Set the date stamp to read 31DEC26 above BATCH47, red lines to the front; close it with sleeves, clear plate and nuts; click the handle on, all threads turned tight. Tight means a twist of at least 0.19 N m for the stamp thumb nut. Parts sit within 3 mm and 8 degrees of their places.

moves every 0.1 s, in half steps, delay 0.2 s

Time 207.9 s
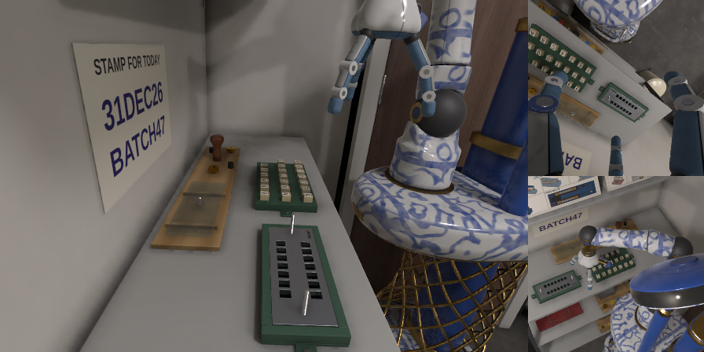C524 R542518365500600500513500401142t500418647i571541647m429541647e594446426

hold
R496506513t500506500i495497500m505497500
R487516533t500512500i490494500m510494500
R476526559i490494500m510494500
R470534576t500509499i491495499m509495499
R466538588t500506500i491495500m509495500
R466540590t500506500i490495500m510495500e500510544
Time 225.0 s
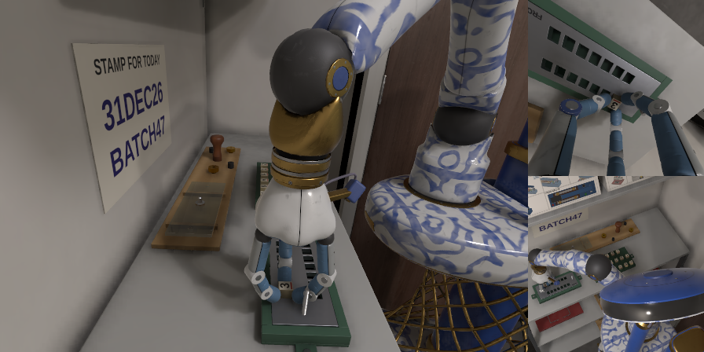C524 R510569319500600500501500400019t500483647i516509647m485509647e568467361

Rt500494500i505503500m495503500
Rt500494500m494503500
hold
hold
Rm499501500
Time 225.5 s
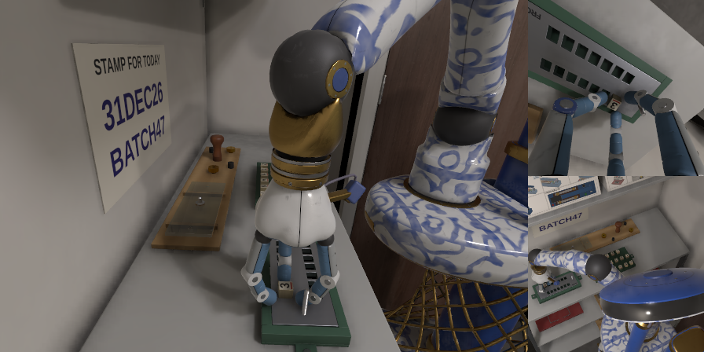C524 R510569319500600500501500400031t500476647i520512647m480512647e568467361

hold
R499494502
R499470502
R501446509t500503500i496498500m503498500
R504446544t500502500i497498499m503498499
R507460585t500504499i494497498m505497498
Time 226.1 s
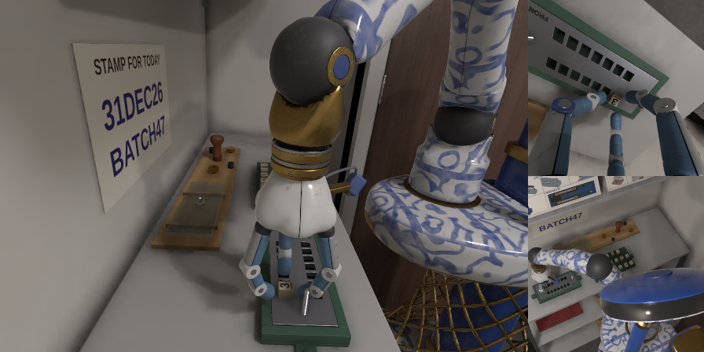C524 R510565320500600500501500400033t500475647i521512647m478513647e569466362

R508478608t500501500i499499500m501499500
R510490615500500500500t500503499i496497499m504498499
R509498617t500501501i501500501m500500501
R509500617t500502499i497498499m502499499
R510500615t500503500i497499499m503498499
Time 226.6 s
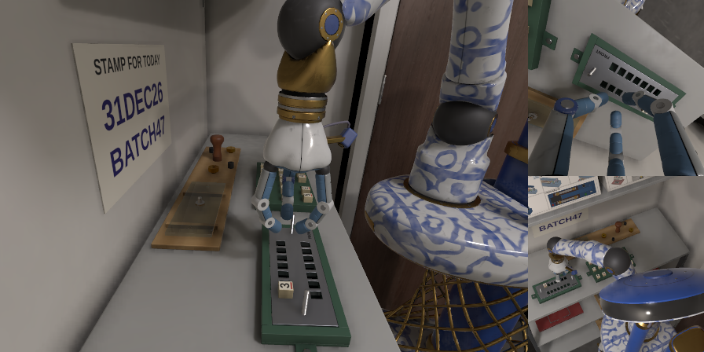C524 R512557343499600499501499400024t500479646i516509646m483510646e575456376

R508500614t500501500i501501500m500500501
R509500617m499500501
R508502614t500499501
R507512610e509494524
R507522597t500499500
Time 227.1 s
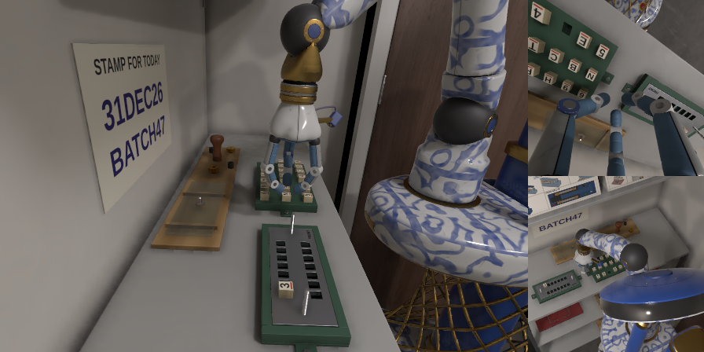C524 R515558374499600499501499400022t500481646i516509646m483509647e581451389

R504530563
R501532528
R500524506
R500512500
hold
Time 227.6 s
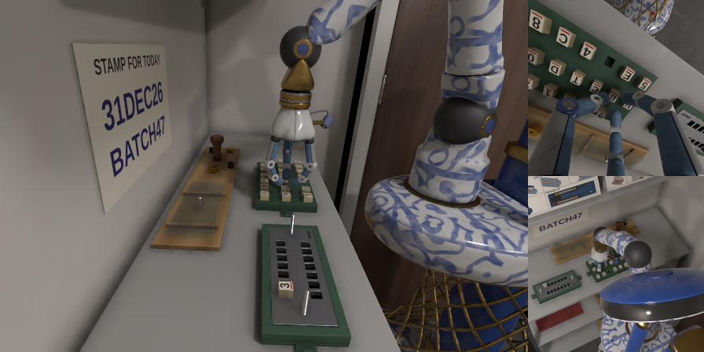C524 R516564391500600499501499400023t500480646i517510646m483509647e580450393

hold
R500500500
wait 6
R499510502
R497518501
R497520501
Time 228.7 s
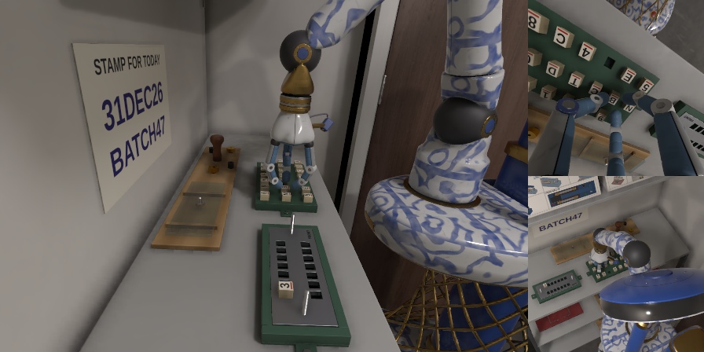C524 R516565391500600500501500400023t500480646i517510646m483509647e579451393

R500514500
hold
hold
Rt500502500i498499500m503499500
Rt500504500i496498500m505498500
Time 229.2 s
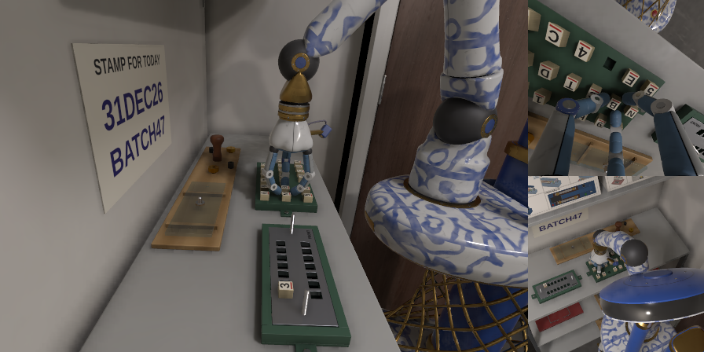C524 R516569391500600500501500400023t500481646i517510646m483509647e576452392

hold
Rt500502500i496498500m505497500
Ri498499499m503498498
Rt500503499i496498498m505497497
hold
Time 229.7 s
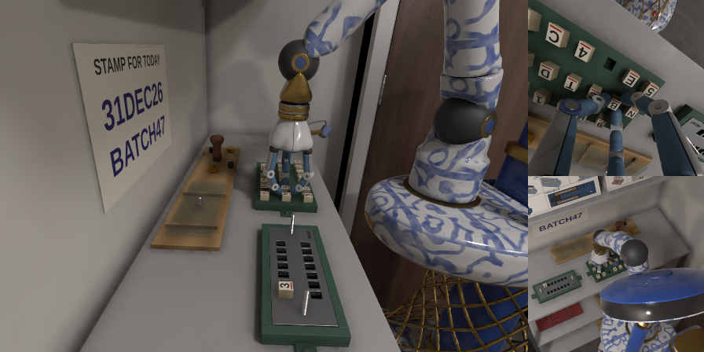C524 R516569391500600500501500400018t500483647i514508647m486509647e576452392

R500496500t500503498
R500490500i497498498
R500480500
R501470498
R501452492
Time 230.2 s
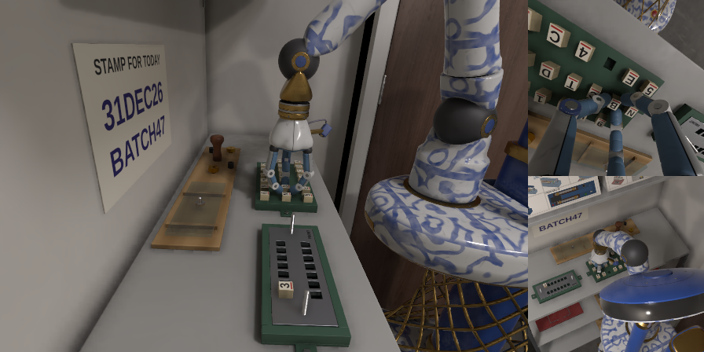C524 R516568391500600500501500400017t500483646i514508646m486508647e577452392

R501438477
R505446442
R505462409
R506480388
R507494384
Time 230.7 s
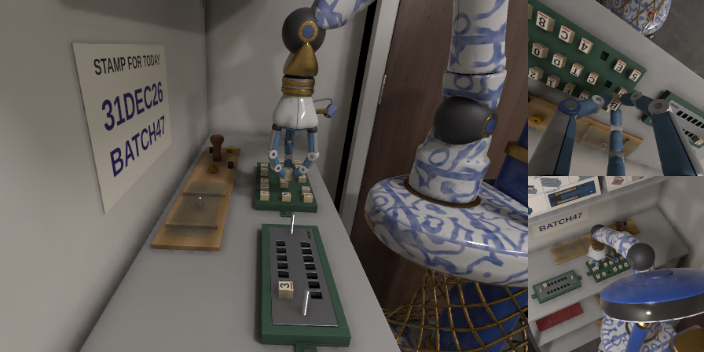C524 R516556385499600500501500400017t500483646i514508646m486508647e584449394

R508500382
R508500382
R509500385m503497498
R509500385e486518449
R507502384e488522443
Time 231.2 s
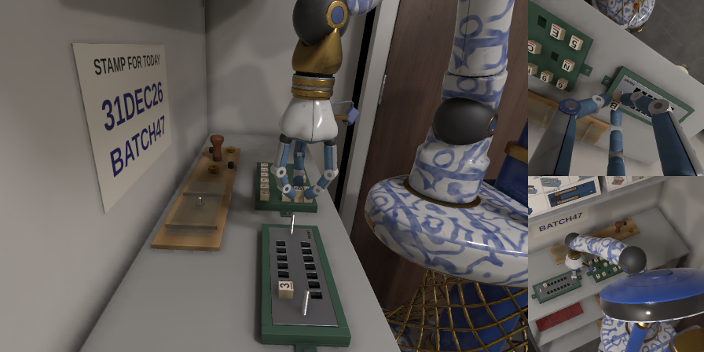C524 R518553355500600501501501400017t500483646i514508646m486508647e582451385

R509506387
R507524399
R505542415
R502548450
R502542482
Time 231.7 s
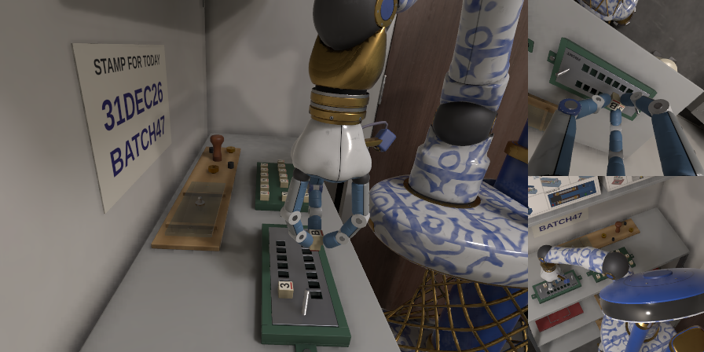C524 R520557324500600501501501400017t500483646i514508646m486508646e576459368

R500524500
R499510504
hold
R499500502
R500500500
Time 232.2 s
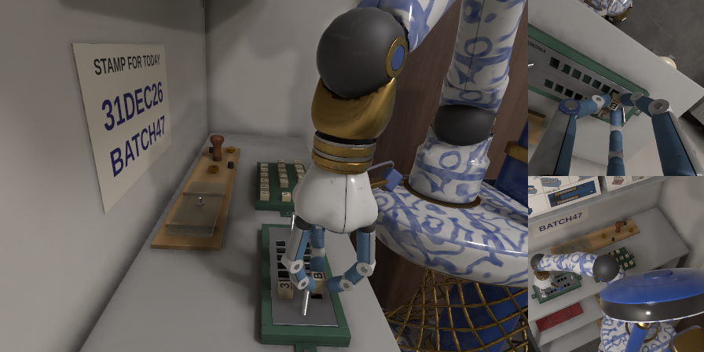C524 R520564319500600500501500400017t500483646i514508646m486508646e574461365

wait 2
R500504500
R500508500
R500510500
R500510500
hold
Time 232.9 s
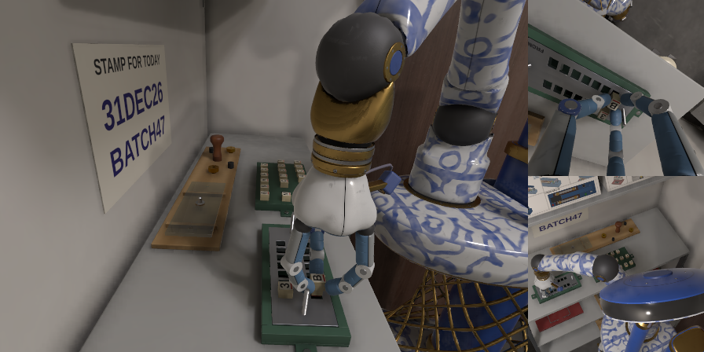C524 R520565319500600500501500400017t500483646i514508646m486508646e574462365

R500502500
hold
hold
R500508500
R500514500i498498499m502498499
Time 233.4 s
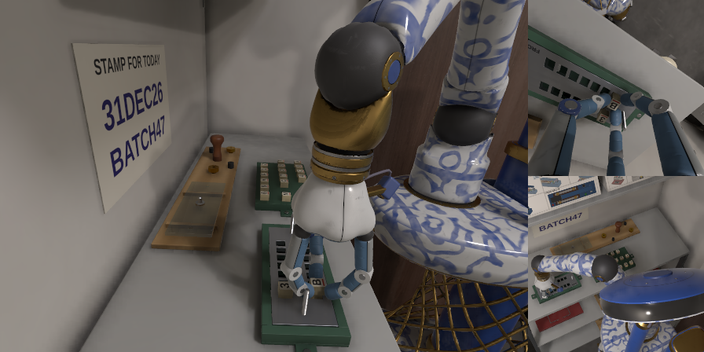C524 R520567319500600500501500400017t500483646i514508646m486508646e574462365

Rt500501500i499499500m501499500
Rt500499500i501500500m499500500
Rt500498500i501501500m499501500
R500502500t500498500i502501500m498501500
Rt500497500i502502500m497501500
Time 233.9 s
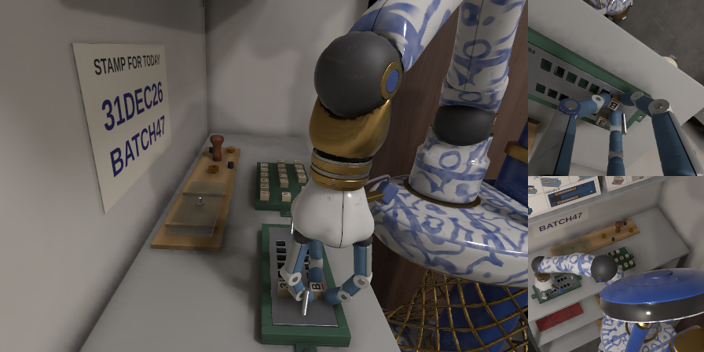C524 R520568319500600500501500400019t500482646i515508646m485508647e573463364

Rt500494500i505503500m494504500
Rt500495500i505503500
Rm496503500
hold
R500494500i501501500
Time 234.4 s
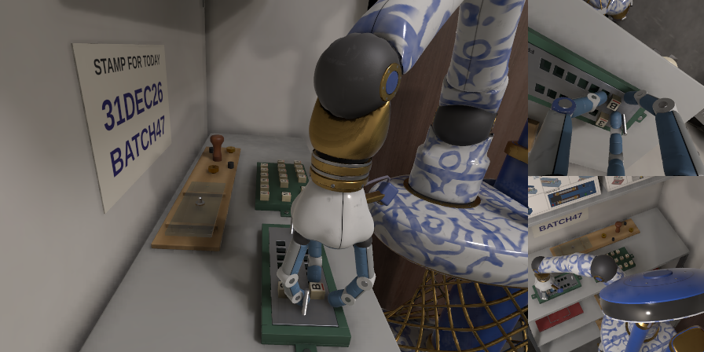C524 R520569319500600500501500400031t500476646i520511646m480512647e573463364

R500474500
R500452506t500502500i498499500m503498500
R494446536t500504500i496498500m504498500
R489456570t500504500m504498500
R483474594t500502499i497498499m504498498
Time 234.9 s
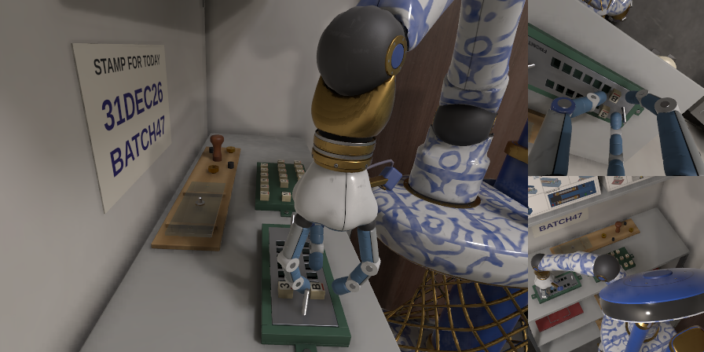C524 R520562320500600500501500400031t500476646i520512646m480512647e575461366

R483488602t500503499i496498498m505497498
R481498606t500501500i499499500m501499500
R483500606t500502499i497498499m503498499
R483500606t500501500
R482500604t500500501i501501501m498501501e505490529
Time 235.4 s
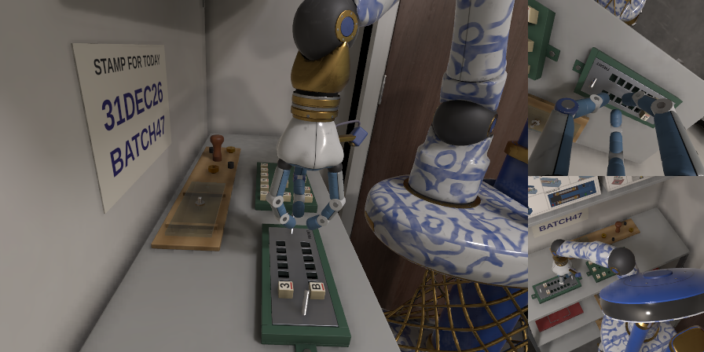C524 R516558346500600499501499400021t500480646i516509645m485509646e578454379

R482500604t500501500i499500500m501499500
R482500604t500499501i502502502m497502502
R481500606i502501501m498501501
R481498606
R481500606
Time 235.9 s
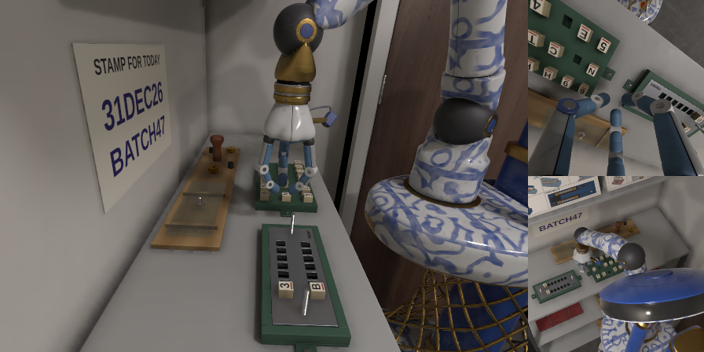C524 R511558373500600499501499400021t500481646i516509646m485509646e579452388

R484500604
R482500604
R482502604
R484514598
R486526584
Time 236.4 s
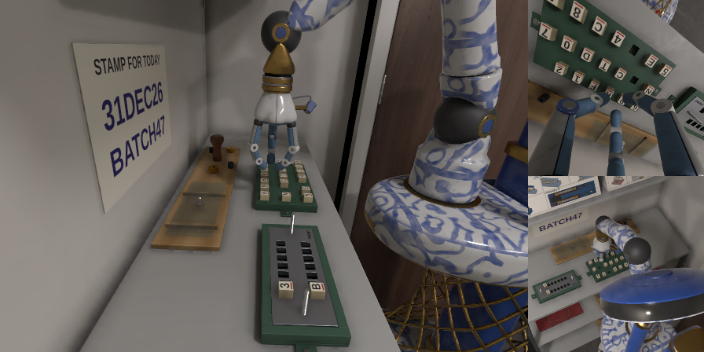C524 R507558401500600499501499400023t500480647i517510647m483510647e576452395

R491532552
R496530520
R499520504502500501500
R502510501
Re499502491
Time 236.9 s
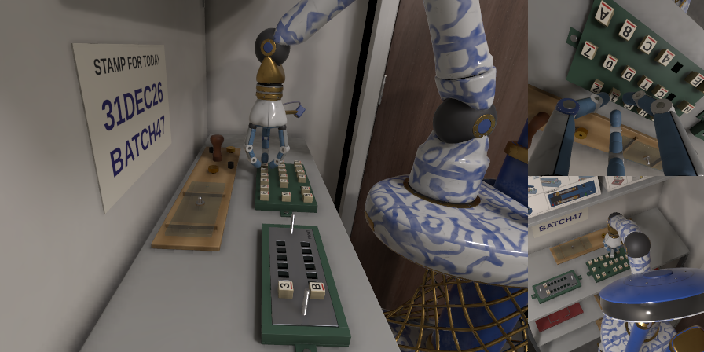C524 R504564415500600499501499400023t500480647i517510647m483510647e569454400

hold
hold
hold
R500510500
R498520499
R498520499
